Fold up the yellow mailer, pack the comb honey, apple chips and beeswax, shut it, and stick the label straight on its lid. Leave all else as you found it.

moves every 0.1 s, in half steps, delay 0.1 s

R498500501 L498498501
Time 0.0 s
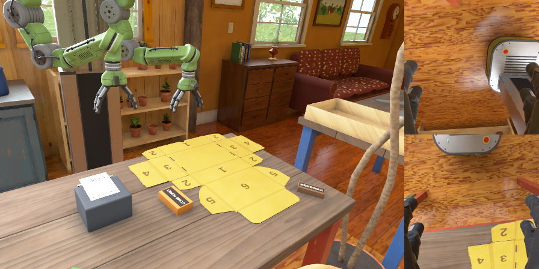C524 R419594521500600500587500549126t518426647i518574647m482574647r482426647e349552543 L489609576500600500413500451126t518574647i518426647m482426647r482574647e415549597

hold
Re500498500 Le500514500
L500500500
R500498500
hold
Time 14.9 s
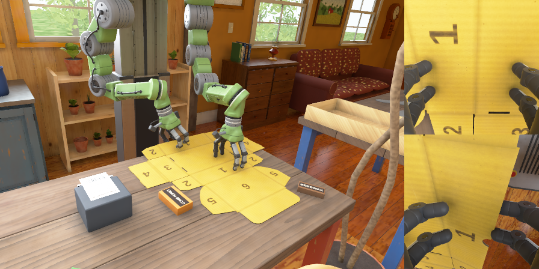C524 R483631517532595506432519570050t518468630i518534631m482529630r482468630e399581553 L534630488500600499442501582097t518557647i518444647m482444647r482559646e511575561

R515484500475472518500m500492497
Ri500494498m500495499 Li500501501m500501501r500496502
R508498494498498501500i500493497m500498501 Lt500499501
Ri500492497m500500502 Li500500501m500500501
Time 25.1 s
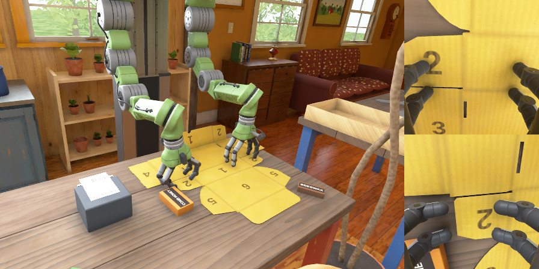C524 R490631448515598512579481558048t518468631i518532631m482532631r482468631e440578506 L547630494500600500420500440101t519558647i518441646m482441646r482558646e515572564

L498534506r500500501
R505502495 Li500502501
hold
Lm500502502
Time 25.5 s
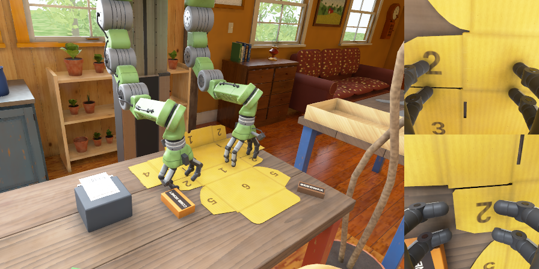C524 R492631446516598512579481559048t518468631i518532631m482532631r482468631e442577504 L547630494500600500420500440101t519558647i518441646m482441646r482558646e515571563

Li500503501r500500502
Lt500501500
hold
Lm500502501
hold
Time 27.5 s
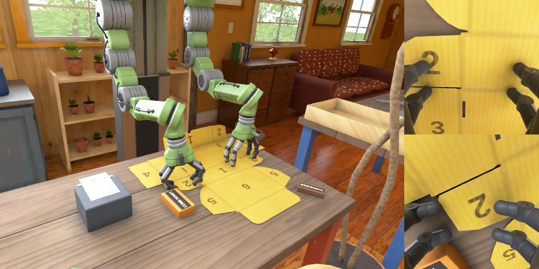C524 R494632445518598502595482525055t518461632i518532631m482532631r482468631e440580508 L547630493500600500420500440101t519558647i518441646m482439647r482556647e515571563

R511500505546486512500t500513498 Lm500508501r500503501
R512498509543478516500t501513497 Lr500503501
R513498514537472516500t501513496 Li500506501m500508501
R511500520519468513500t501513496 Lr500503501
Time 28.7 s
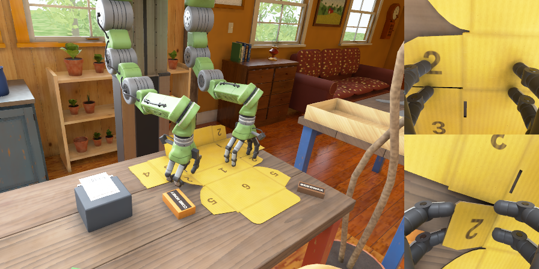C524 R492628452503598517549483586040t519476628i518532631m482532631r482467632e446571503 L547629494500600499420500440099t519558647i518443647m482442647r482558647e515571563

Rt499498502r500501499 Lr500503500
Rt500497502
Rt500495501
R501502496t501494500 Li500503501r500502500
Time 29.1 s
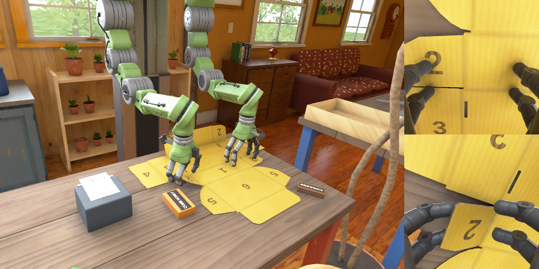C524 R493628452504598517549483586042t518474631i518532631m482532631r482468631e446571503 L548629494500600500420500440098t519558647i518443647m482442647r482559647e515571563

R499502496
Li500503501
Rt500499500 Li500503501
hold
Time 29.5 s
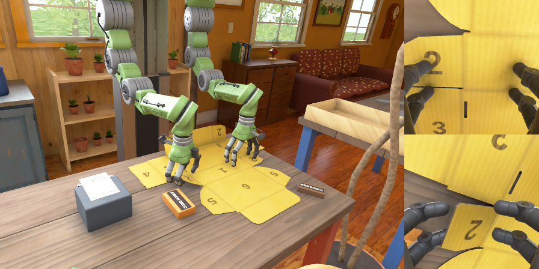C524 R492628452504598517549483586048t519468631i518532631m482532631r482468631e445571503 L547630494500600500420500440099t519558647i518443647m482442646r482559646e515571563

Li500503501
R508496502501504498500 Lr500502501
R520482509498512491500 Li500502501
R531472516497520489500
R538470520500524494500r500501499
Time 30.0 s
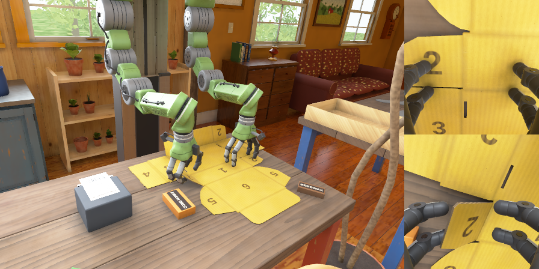C524 R495625453509598516553482583048t519468631i518532631m482532631r482467631e445572504 L547630493500600500420500440099t519558647i518442647m482442646r482558646e515571563

R547476525501526498500
R555486527500530500500r500502499 L493534502
R559498528499534502500 Li500502501
R562510531499532504500
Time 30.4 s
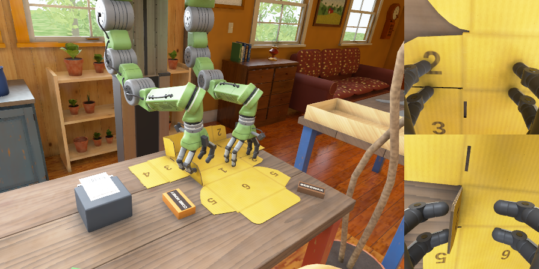C524 R507620460514598512572482567048t519468631i518532631m482532631r482468630e448573508 L547630493500600500420500440099t519558647i518442647m482442646r482558646e515571563

R558520532497524505500 L495528503
R550530530 L497514503
R539536525r500501501 L497496503
R526538519r500500501 L497476503
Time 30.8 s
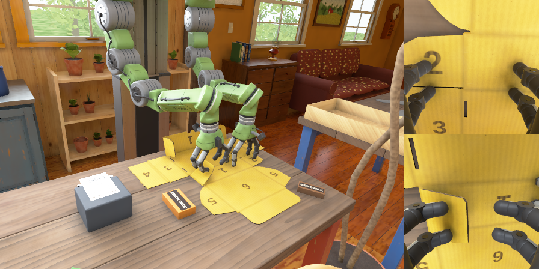C524 R517625466512599509579485559049t519468631i518532631m482532631r482469630e452574510 L548629494500600500420500440099t519558647i518443647m482445647r482559647e515571563

R514532516 L501464504t500497500i500503500m500502500r500497500
R503518511 L510474511495502503500i500502499m500497499
R492508516 L517490513495500505500t500496500i500502499m500500499r500492499
R474506537r500499501 L520498511497500505500t500496500i500503499r500497499
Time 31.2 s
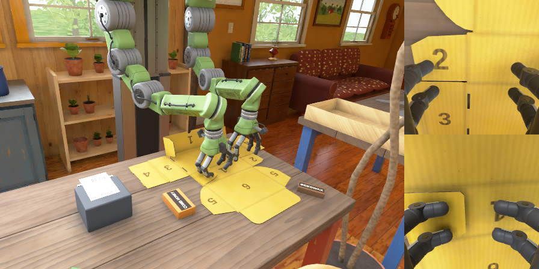C524 R520631469513599509579485559048t519468630i518532631m482532631r482469630e453576513 L550624495498600498420497440092t519555647i518446647m482448647r482556647e516570565

R462504552 L522498510497500505500i500505500m500504500r500493500
R457502555 L522498512496500507500t500497500i500505500m500504500r500495500
R461500546t500498502i500501501m500501502r500496503 L520496511494500507500t500493500i500506500m500505500r500490500
R474496526499502504500r500496504 L520496511495500505500t500491499i500505500m500505500r500495500
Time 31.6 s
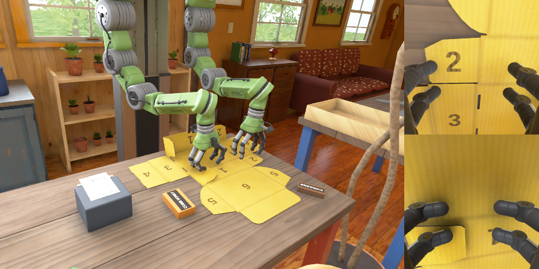C524 R512630479513599509579485559049t519468631i518532631m482532631r482468631e444581521 L555624497493600495420491440082t519550647i518452646m482452647r482549647e519569566

R486494513498500506500t500498502i500503503m500503503r500494505 L520498511497500505500t500491495i500505499m500505498r500495499
R492490508497500505500r500498503 L522500512497500505500t500493493i500505496m500505496r500495496
R490490508496500507500t500498503i500503504m500503504r500499503 L520498509495500505500t500495493i500506494m500505493r500490489
R487490509496500507500 L520496511495500505500t500495493i500505493m500505493r500495493
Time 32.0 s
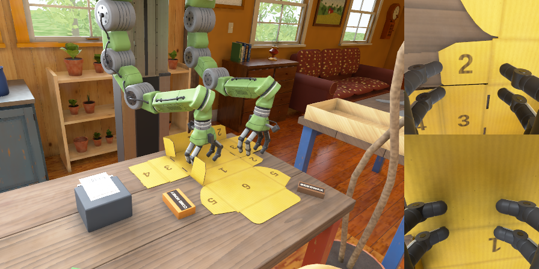C524 R510629481509599506580489559054t519466633i518535634m482535634r482464635e443581522 L559624499489599492421487441065t518539641i518458644m482459644r482542644e521569567

R490488508497500505500t500497504i500502504m500503504r500498503 L520496511497500505500i500505493m500504493r500496493
R490488508497500505500t500497504 L518498511497500505500i500504493m500504493r500496493
R490490508497500505500t500497504i500503504m500502504r500497504 L514504508497500503500t500499499i500505493m500504493r500495493
R490492508496500507500t500498503i500502503 L507514504i500504495m500504495
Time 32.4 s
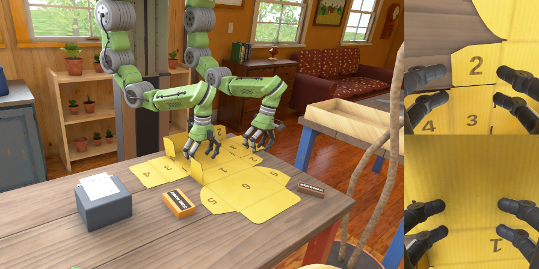C524 R508627482505600503580494559060t519462638i518538638m482539638r482462639e443581524 L563623501485598489421481441054t518535635i518465635m482465635r482534633e524569567

R490490508496500507500t500498503i500503504m500503504r500497504 L501520502t500498497
R490492508497500505500t500497503i500502503m500502503 L498524501t500497496
R492498506497500503500t500497504i500503504m500503504r500498504 L498520501t500497500i500503499m500503499r500497499
R495506503t500494505i500505504m500505504r500495504 L498516501t500495501i500509496m500510496r500491497
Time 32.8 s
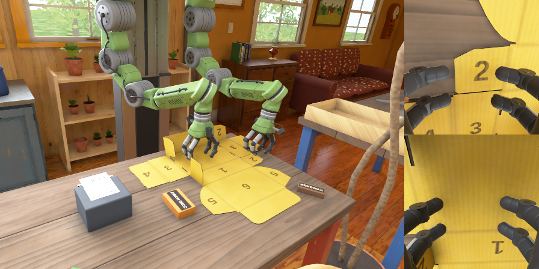C524 R506625484501600500580499559067t519459643i518542643m482542643r482458643e443580525 L564628501485598489421481441048t518533632i518468631m482468631r482532630e524570568

R498512501t500497503i500503503m500503503r500498503 L498510499t500500499i500499500m500499500r500501501
R500514500t500493502i500506502m500506502r500494502 Lt500501497m500497501r500503501
R500512500i500506501m500506501r500494501
R498510501t500492500i500507500m500507500r500492500 Li500498500
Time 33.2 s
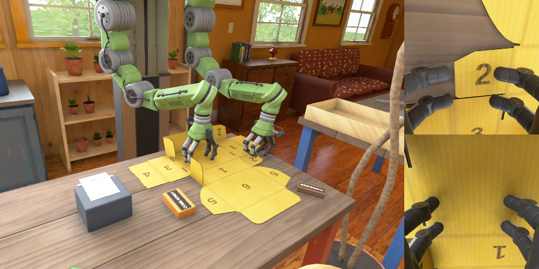C524 R506628484500600500580500559080t519452647i518548647m482548647r482452647e442581525 L564630501485598489421481441046t518532631i518469631m482470630r482530630e524571568

R498512501i500505500
R498516501
R498522501m500502500 L499500502
R498532501
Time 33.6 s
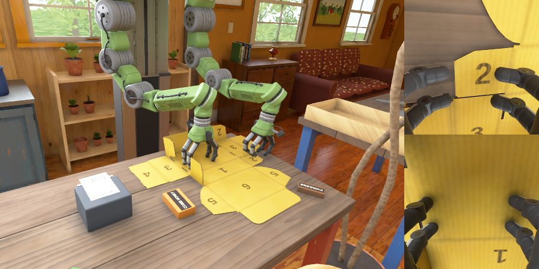C524 R506629484501600500580500559091t519446647i518553647m482552647r482446646e442581526 L563630501485598489421481441048t518532630i518468631m482469631r482531630e524571568

R496536501i500502500
R496538501m500503500
Rt500501500i500503500m500504500
Ri500504501m500505500r500501502
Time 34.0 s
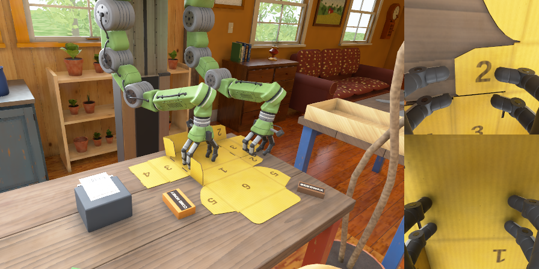C524 R506630484502600499580499559092t519444646i518552646m482551646r482445645e442582525 L563630502485598489421481441048t518532630i518468631m482469631r482531630e524571568

Rt499502501i500505501 L501502496
Rm500506500r500502502
Rt499502501i500505501r500502502
Ri500506501m500507500r500502502 L504504493
Rt499503500 L504504491
Rm500507500r500502502
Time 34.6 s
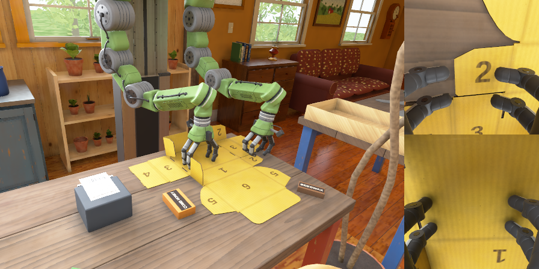C524 R506630484501600499580500559091t518445647i518552646m482554646r482445646e443582525 L563630501485598489421481441048t518532630i518468631m482469631r482531630e524571567

Ri500507501
Ri500508502
Rt500502501m500500501
Ri500509502m500496501 L502506494499496502500
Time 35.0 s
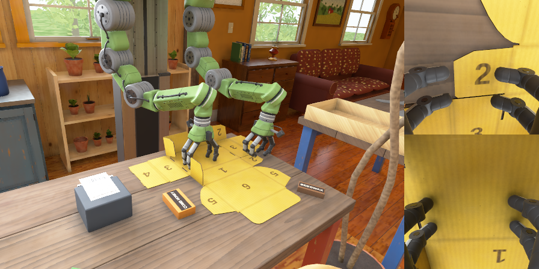C524 R506630484501600499580500559090t518446646i518552646m482559646r482445646e443582525 L563630501485598489421481441048t518532630i518468631m482469631r482531630e524571567

R496538501501498502500m500495500r500503502 L500514492499488502500
R498538501t501502500i500510500 L500518492497484497500
R497538503499498502500i500511500r500504502 L499518496488488489500
R497538503499496502500 L501514498487490486500
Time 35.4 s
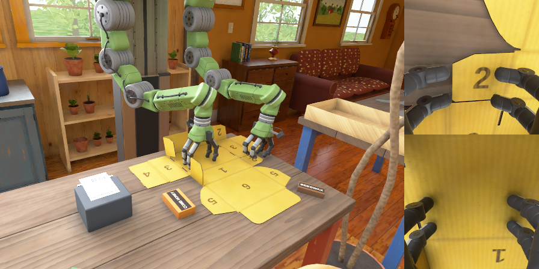C524 R506629484501600500580499560089t518446647i518551647m482554647r482444646e443581525 L563632500487598486426481436048t518532630i518468631m482469631r482531630e524572568

Rt500501500i500512500r500505502 L500508494492484492500
R497538503i500513500r500506502 L499506487496472499500m500499501
L500508484499458502500
Rt499500500i500514499r500507502 L500508484504458507500
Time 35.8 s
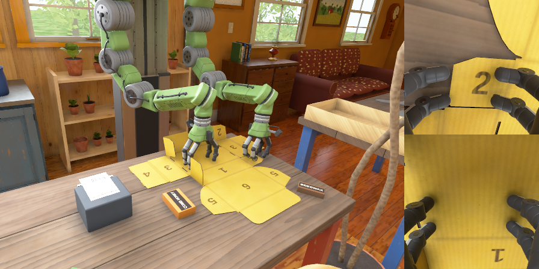C524 R507629484502600500579499561088t519447647i518551647m482554647r482443647e443581525 L564632499497598478437481425048t518532630i518468631m482465630r482531630e519575572

Ri500515499r500508502 L499508487513478520500m500505501
Rt500499500i500516499r500509502 L499506489518496534500m500508501
L498504491522504541500m500511500
Ri500517498r500510502 L496500493525512540500m500513499
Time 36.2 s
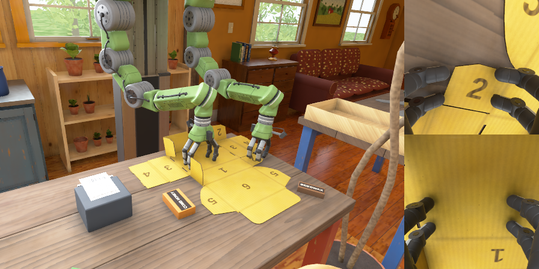C524 R507629484501600500579499561088t518447647i518551647m482554647r482443647e443581525 L564632498487598486450482416048t518532630i518468631m482460632r482531630e525570566

Ri500518498 L494498492524522533500m500515497
Rt500499500i500518498r500511502 L492500492521528528500m500516497
Ri500518498 L487498493517534523500m500516496
Ri500519498r500511502 L483498493509542513500i500499502m500516496
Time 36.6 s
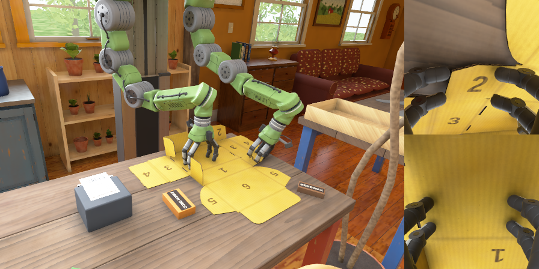C524 R506629484501600499579499561090t518447647i518553647m482554647r482443647e443581525 L563631498461592511439483423047t518532630i518469629m482463632r482531630e541552546

Rt500499500r500512502 L482498497498550501500m500516495
Ri500503500r500513502 L483496502485558494500m500515495
R493536502t500505501i500492503m500495502r500511502 L484494506474558489500m500514495
Rt500513501i500478504m500485502r500519502e495506503 L486488505460546485500i500503500e438574577
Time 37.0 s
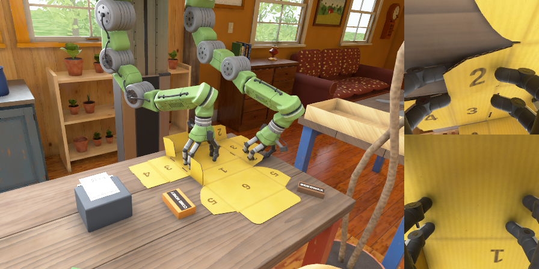C524 R507630484501600498580501560108t519445646i518568645m482553645r482442646e443582526 L561630500469593521414482453051t518532630i518465632m482469630r482531630e534557549

Rt500522500i500465503m500472500r500531500 L488486505454536486500i500504499m500510497
Rt500533497i500449498m500457494r500547495 L491490504467522491500m500507499
Rt500532496i500450496m500459492r500546493 L494498500488510497500m500504501
Rt500515498i500460497m500485497r500528495 Li500505498m500501502
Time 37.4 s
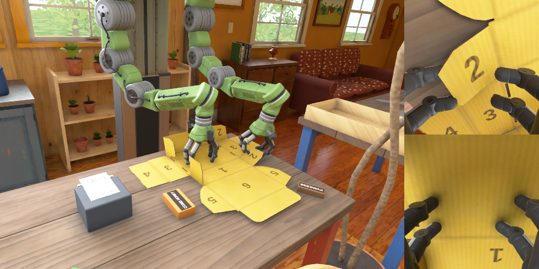C524 R508629485502600499579499561071t519467646i518554647m482522644r482468646e443581525 L560627501480598501404481478050t518532630i518466632m482477627r482531630e526567562

Rt500493502i500473499m500512505r500495502 Lm500498503
Rt500483504i500485501m500526507r500477506 L495500495i500504498m500496503
Rt500480504i500492501m500525505r500475505 L488492491496496499500m500495503
Rt500478503i500497501m500521502r500476503 L476478481490486497500m500494502
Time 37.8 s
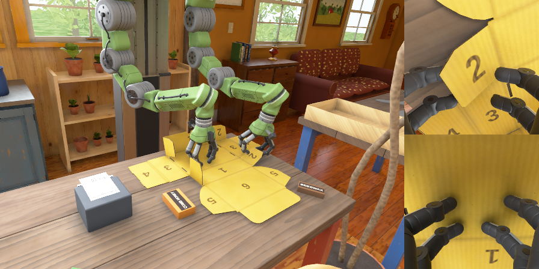C524 R508630485503600502579496561056t519475644i518547646m482523645r482480644e443581525 L559628501480598502404481478047t518532630i518469631m482476629r482531630e526567562

Rt500479503i500499501m500518502r500477503 L466470472490478497500m500495500
R484538498498500506500t500481502i500501501m500517501r500479502 L463470468496478499500m500496500
Rt500483502i500502501m500514501r500481502 L463476461500474500500
Rm500514500r500483501 L458486456500468500500
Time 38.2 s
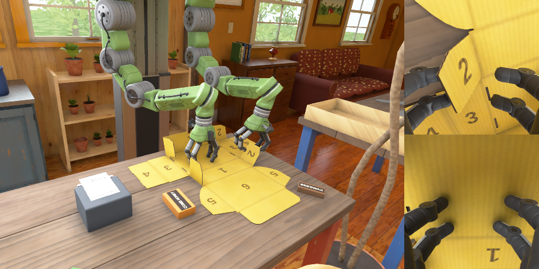C524 R508629485502600500579499561069t519463646i518548647m482537647r482467646e443581525 L553622496482598493408481467047t518532630i518469630m482470631r482531630e522567563

R485538500t500487501i500502500r500484501 L455500451501466498500t500500501m500501500r500499500
Ri500503500m500510500 L453512450503470495500t500495500i500507499m500508498r500493498
Rm500507500 L454522455503478495500t500490497i500514495m500515494r500485494
Rt500488501r500488501 L460532465t500487495i500520492m500520491r500480492
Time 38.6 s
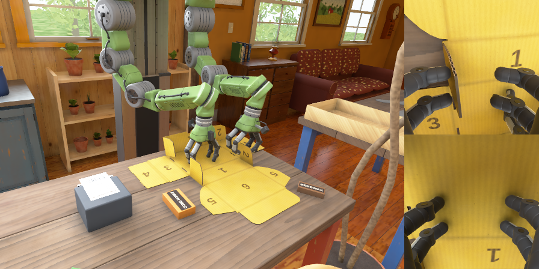C524 R508630484501600499579500561074t519459646i518549646m482546646r482460646e443581525 L543622485487599491419484444041t518529631i518472630m482473630r482528629e517566559

Ri500503501 L468536473500498500500t500494498i500510496m500509497r500491497
Rr500488501 L478540482t500496500i500504501m500503501r500497501
Ri500503501 L488534489t500497501i500501503m500501503r500499503
Re488508505 L495524495t500503503i500489507m500491506r500509506e498514499
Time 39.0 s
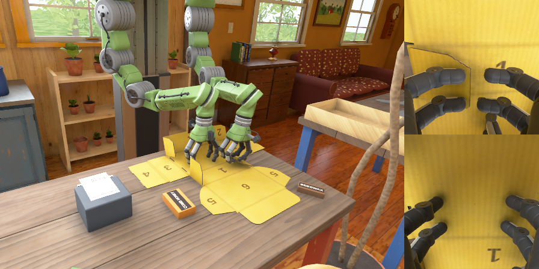C524 R508629484501600499579500561075t519458647i518549646m482547646r482459646e444581525 L537628481487599491421484441018t518520628i518486625m482486625r482515625e515567557

Rm500506500 L501500502t500502503i500491506m500493505r500506505e498510506
L508474517t500502502i500491505m500494503e500500516
L517460529503500497500t500497501i500499503m500501501r500499501e500496523
Re490522506 L527458540506500493500t500497500i500501501r500498500e499496512
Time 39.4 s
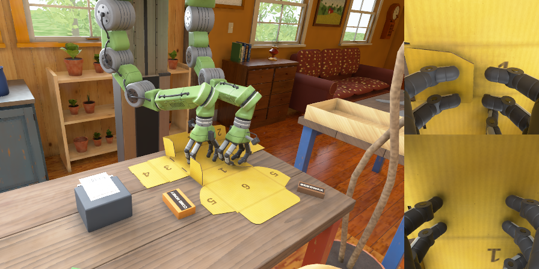C524 R508629484501600499579500561076t519458647i518549646m482549646r482458646e443580525 L537628482487599490420484442027t518521631i518478631m482479631r482521631e515568559

L539468549509500488500t500495500i500506499m500505500r500495500e498496524
L551482559509500480500t500495498i500508495m500505497r500494497e494504531
R486538498t500490500 L544492547508500479500t500496498i500508495m500505497r500494497e493506527
R485538496501504502500 L521500522t500496498i500506496m500505497r500494497e497504512
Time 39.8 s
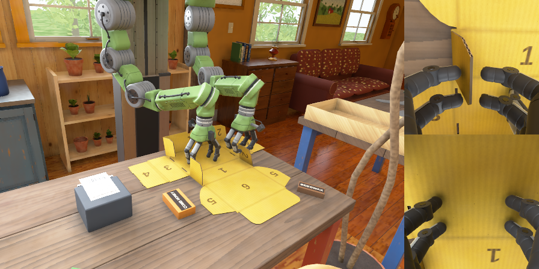C524 R508629484501600499579500561076t519457647i518549646m482552646r482458646e444581525 L546621494497600495419495441018t518516630i518482631m482483630r482516630e514568565

R485538494501506502500 L506500502503500497500t500499501i500503502m500503502r500497502e500500500
R487538493501508502500 Lt500499502e501500496
Lt500498501i500502502m500502502r500499502
Lt500495498i500507497m500507497r500493497
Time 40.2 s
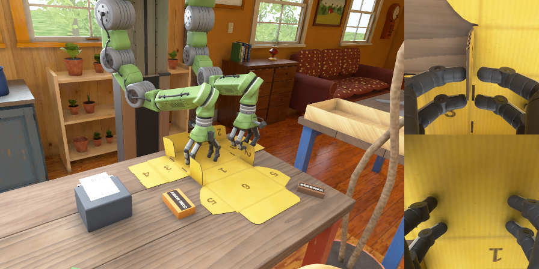C524 R508630484501600500581500559085t519451647i518552646m482553646r482459646e444581525 L549621497502600497419500441010t518513630i518487630m482487630r482512630e514569567

Lt500499500i500502500m500502500r500499500
Lt500496501i500504501m500504501r500496501
Li500503502m500503502r500497502
Lt500496501i500504501m500504501r500496501
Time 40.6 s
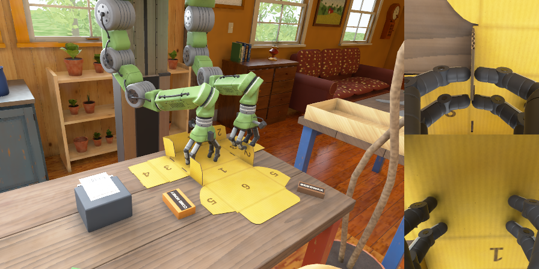C524 R508630484501600500581500558086t519451647i518552646m482553646r482459645e444581525 L549621497502600497419500441003t518510630i518491630m482491630r482509630e514569567

Lt500497497i500506496m500505496r500495496
Lt500491492i500516488m500515489r500485488
Lt500485487i500524480m500522481r500477480
Lt500484488i500524481m500523481r500477481
